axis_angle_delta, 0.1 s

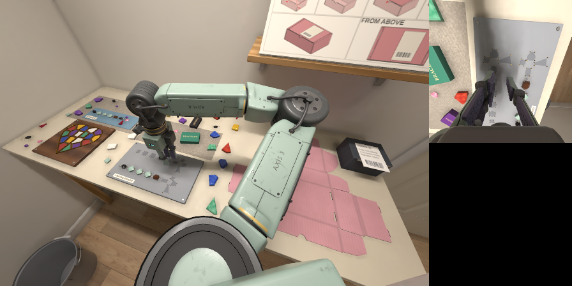R 586 90 842, 0 0 -100, -90 44 0, 24. Base. Head -11 49. Camera 233 -15 1292, 65 -13 -75, -20 -98 0

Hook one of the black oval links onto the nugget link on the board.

position: 3.9 -4.4 0.0; rotation: -0.07 0.02 1.00 3.0
